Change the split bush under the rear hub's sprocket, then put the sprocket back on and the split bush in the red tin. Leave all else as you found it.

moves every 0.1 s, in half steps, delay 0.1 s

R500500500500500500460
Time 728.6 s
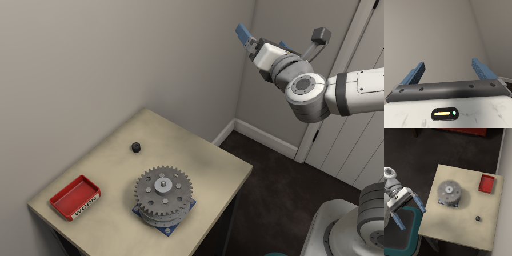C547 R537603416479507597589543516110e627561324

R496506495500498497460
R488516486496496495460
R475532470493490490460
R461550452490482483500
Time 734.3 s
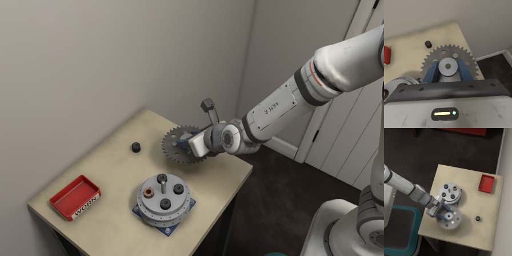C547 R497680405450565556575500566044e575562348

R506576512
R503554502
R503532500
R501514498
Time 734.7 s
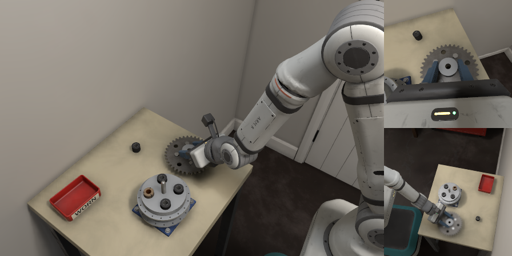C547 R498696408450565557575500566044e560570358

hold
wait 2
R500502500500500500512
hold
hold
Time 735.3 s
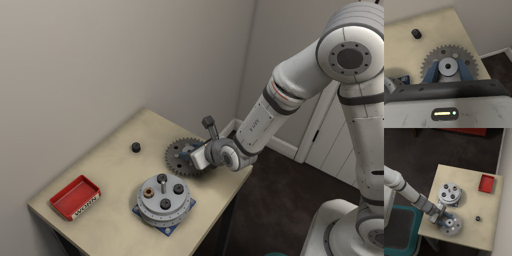C547 R498696408449565557575500566044e559571358

R500500500
hold
hold
R500492500
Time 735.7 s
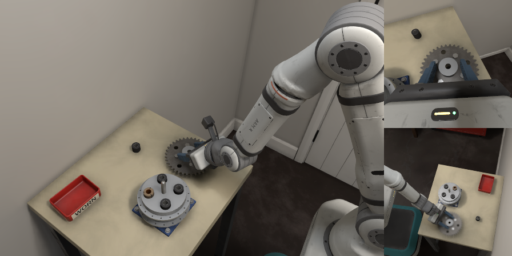C547 R498696408450565557575500566056e559571358

R500478500
R505468496500498493500
R510462490497492483500
R512468479495484477500
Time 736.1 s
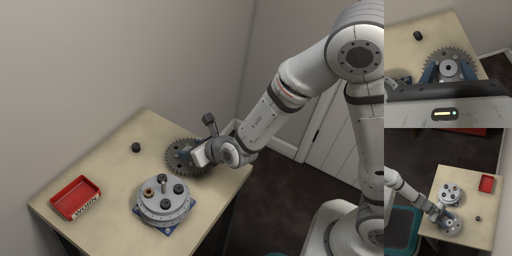C547 R499692408450566557575499567056e562569356

R512480469491478474500
R505488459489474477479
R498486452487470481500
R493478448488466486500
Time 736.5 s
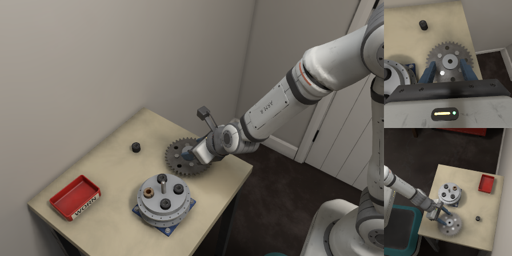C547 R501688402455577546563491577056e572564351

R487474446489464492500
R482470446488464496500
R477466446489464502500
R474460447490464507500
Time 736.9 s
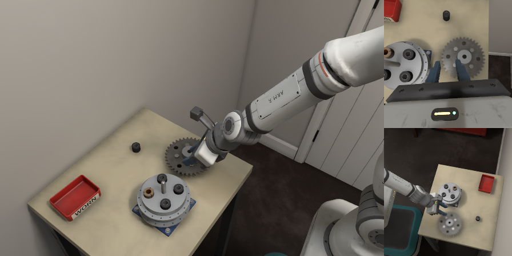C547 R498683390452583528542494591035e579561347

R471454447492464511500
R470448449494464515500
R470448449496464517500
R471452452497466518500
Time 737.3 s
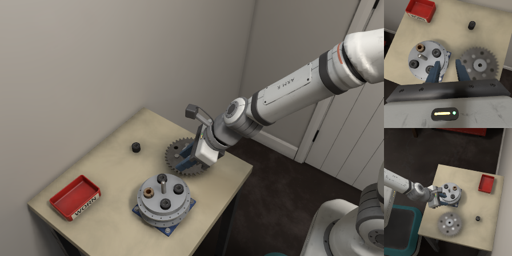C547 R493673379441581509518502598035e585559344

R471456455498468520500
R473468456499470522500
R473484459500472524500
R476508468502476521500
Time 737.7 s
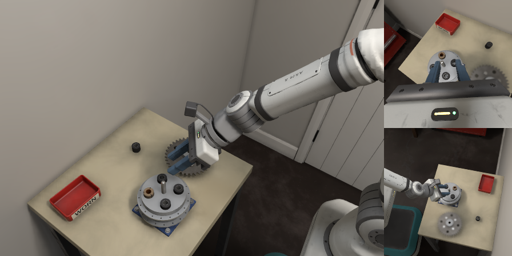C547 R487665370431572493494504600035e588559342

R484532481503484517500
R493542493503492510500
R497540500504498505500
R500528503
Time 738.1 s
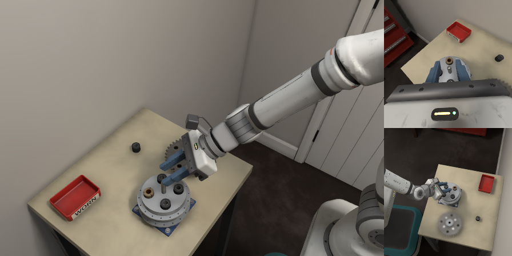C547 R483669365424563485482501598035e581560346

hold
hold
hold
hold
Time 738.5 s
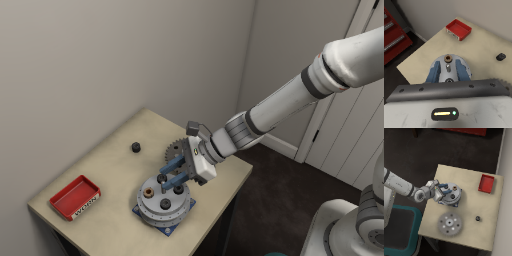C547 R483673365423563486482500598035e578561348

R490510497
R476522495
R459540492
R450546491
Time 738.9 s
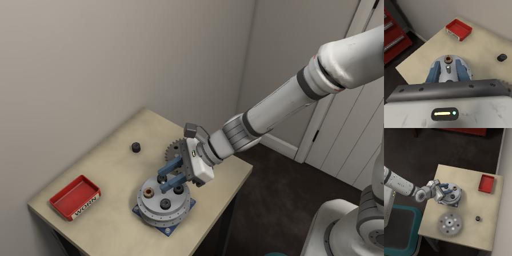C547 R481675365423563486482500598035e575562349

R459538492
R474524496
R490510497
hold
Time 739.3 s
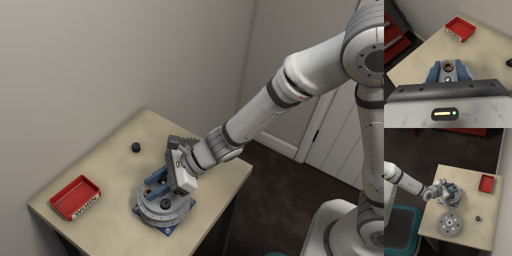C547 R472683363423563486482500598035e563567352

hold
R500500500500500500465
hold
R500500500
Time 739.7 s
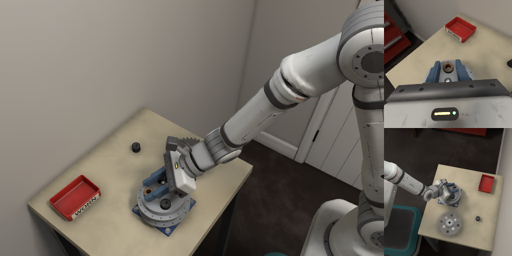C547 R472684363423563486482500598033e563567352

hold
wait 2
R502498501
R502490501
R502480501
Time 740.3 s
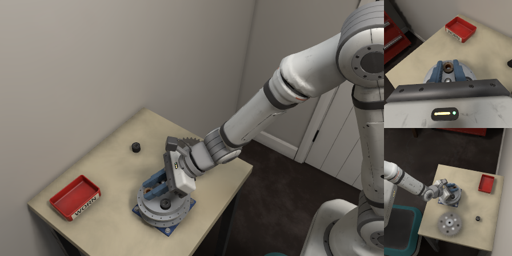C547 R472684363423563486482500598024e563567352

R502468501
R499460502
R491464516
R478474534
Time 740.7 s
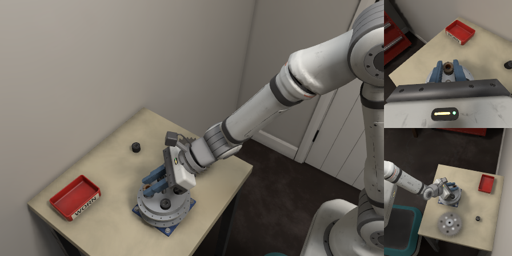C547 R472679363423563486482500598024e567565350

R461490561
R450502580500498500500
R443510590
R440512590500498500500
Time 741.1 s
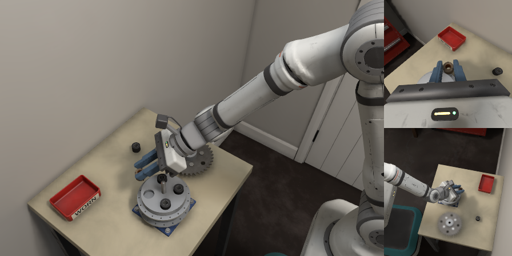C547 R465676374424563485481500598024e564568355

R443518587500498500500
R445530584
R455552573500498503500
R464570558
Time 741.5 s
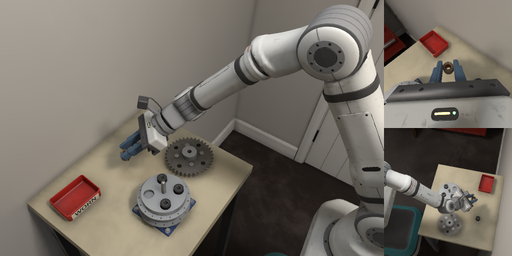C547 R453680393424563484479500598024e553577367

R477576535
R488568516500500500500
R497550505
R500532500
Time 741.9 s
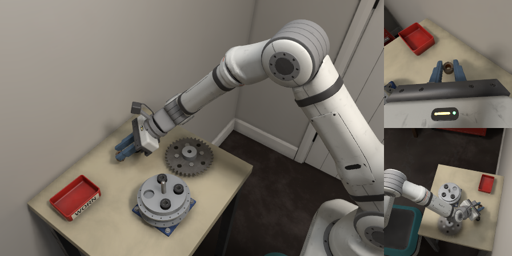C547 R447695401424562483478500598024e544588376

R501514498
hold
hold
R500500500500500500517
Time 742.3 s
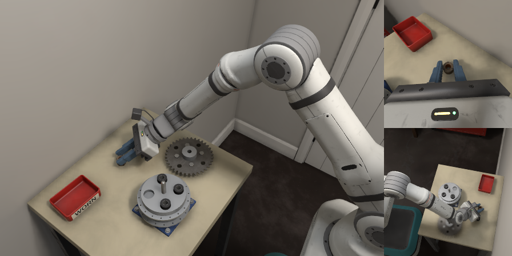C547 R447699401424562483478500598024e542591377

hold
hold
hold
R502496501
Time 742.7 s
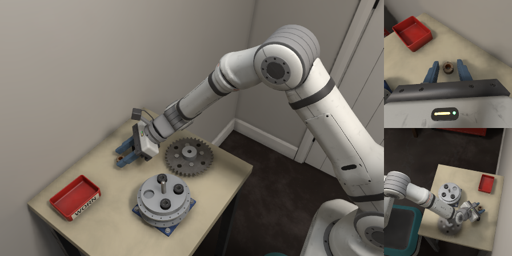C547 R447699401424562483478500598041e542591377

R506488502
R515480506
R535470520500504500500
R552468537500510500500
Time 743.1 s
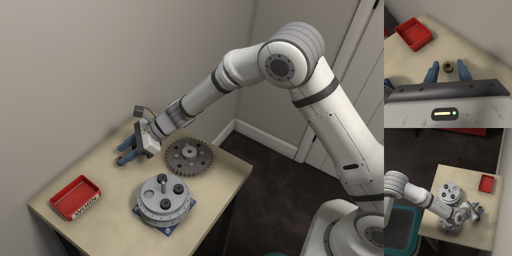C547 R449697402424562483479500598041e543589377

R562478551500514500500
R560492558500514500500
R545502547500510500500
R529500531501508498500
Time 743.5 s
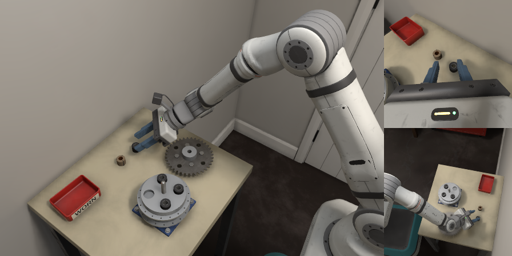C547 R461693413422562490488500599041e551584379

R512500514
hold
hold
R500500500
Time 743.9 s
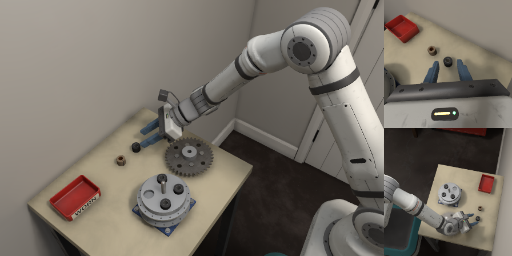C547 R464693415423563492490500600041e553583380

R500500500
R493506500
R484514498
R474522496
R471524496
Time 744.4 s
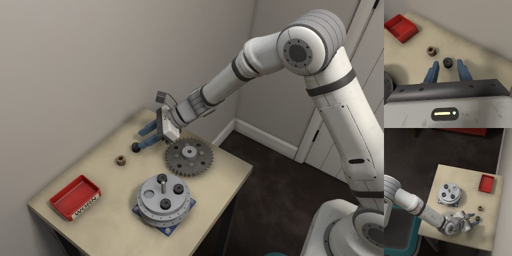C547 R462695415423563492490500600041e552585381

R474524496
R482516497499500502500
R491508499
hold
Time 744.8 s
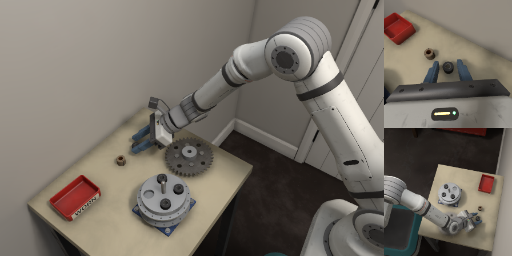C547 R457700414422563492490500600041e548589382

hold
R501500498500500500460
hold
hold
hold
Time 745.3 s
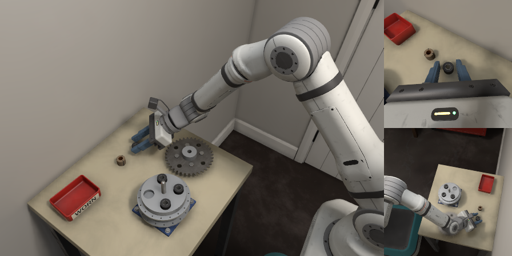C547 R457700414422562492490500600032e547589382

hold
hold
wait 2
R500484500
R503466495
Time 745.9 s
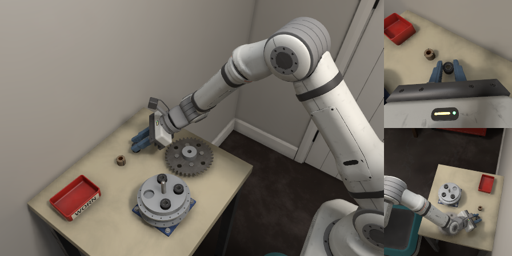C547 R457699414422562492490500600024e547589382

R509442474500498500500
R516432447500496500500
R524438419
R529454401500496500500
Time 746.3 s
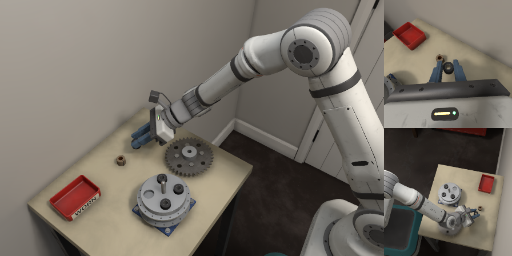C547 R459688407422562491489500599024e552582376

R531462392500494500500
R531464392500494500500
R532464393500494500500
R532466393
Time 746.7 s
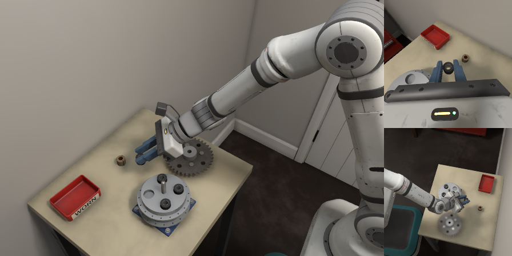C547 R466678382423562489485500599024e563569359

R530474396498494499500
R528486407
R517508438500496500500
R508522471
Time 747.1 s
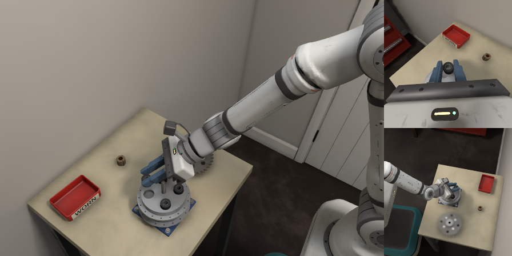C547 R471675365423563486483500599024e569565351

R502522494
hold
R500500500
hold
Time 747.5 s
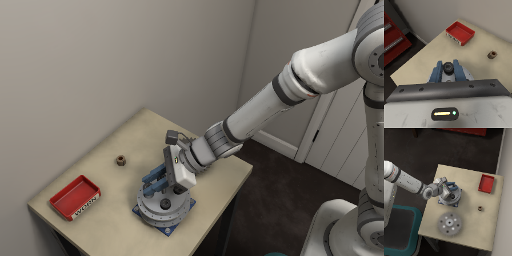C547 R472678363423562486482500598024e567565350

hold
hold
R500506500
R500514500
R500520500
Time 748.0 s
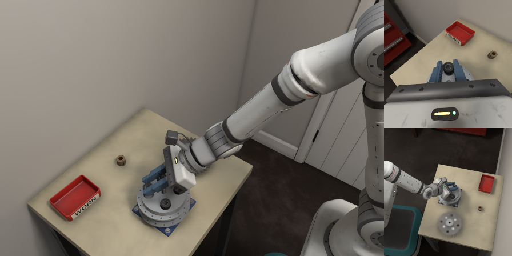C547 R472680363423562486482500598024e566566351

R500520500
R500522500
R500522500
R502524501
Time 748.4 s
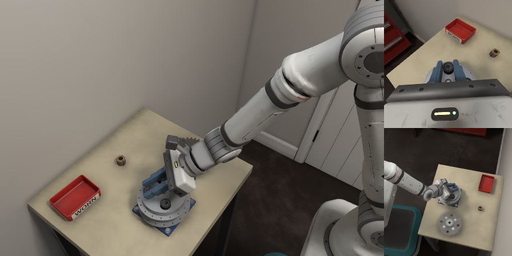C547 R472683363423562486482500598024e563567352

R500526500
R500522500
R500518500
R500510500
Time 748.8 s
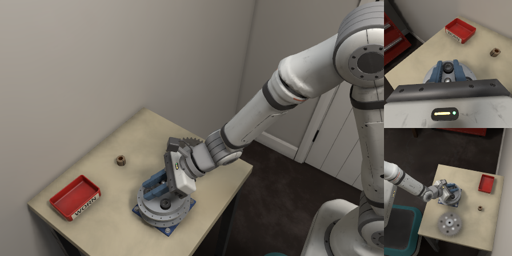C547 R472684363422561486482500598024e562568353

R500502500
R500500500
hold
hold
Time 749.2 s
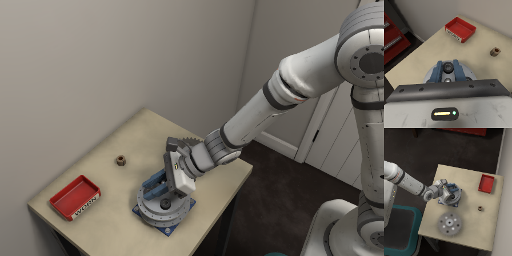C547 R472684363423562486482500598024e562568352

R500500500498500499511
hold
hold
hold
hold
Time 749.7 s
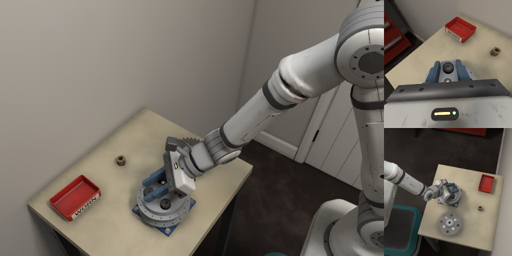C547 R472684363423563486482500598035e562568352

hold
R500492500
R502478501
R505456503
R510430510
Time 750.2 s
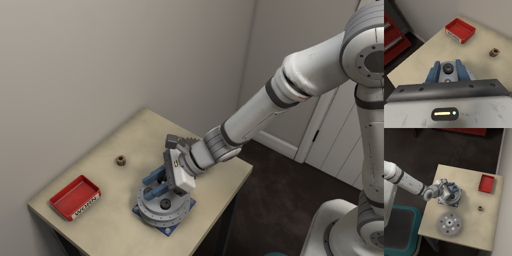C547 R472681363423563486482500598035e564567352

R522426528500500500523
R540442554501500498500
R554478573
R559514579
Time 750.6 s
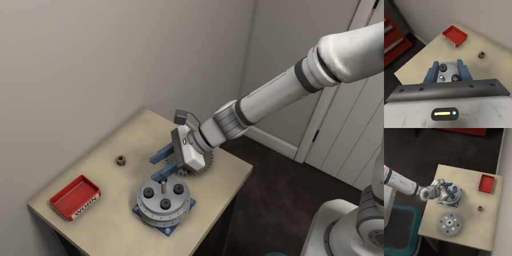C547 R480668373424563486482500598050e578561350

R559540579500500497500
R556552580
R556554577501500498500
R556554577501500498500
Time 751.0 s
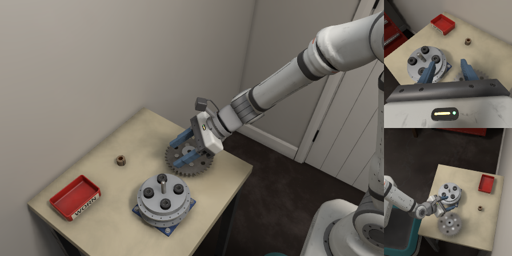C547 R492678390424564486482500598058e576564360

R555552574
R552550572
R544540559501500498500
R530528541
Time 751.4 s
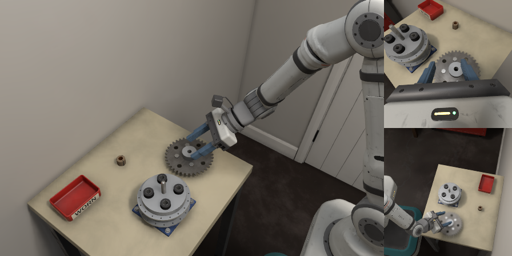C547 R501687403425564486482500598058e575568371

R516516522501502498500
hold
hold
hold
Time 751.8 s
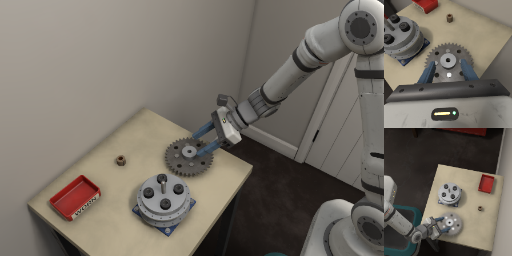C547 R504690407425565487482500598058e575571376

hold
R493506500
R484514498
R475522497
R474524496
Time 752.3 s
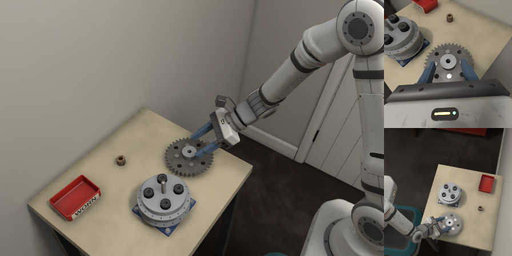C547 R503691407425565487483500598058e574572377

R478522496
R483516496
R491508499
hold
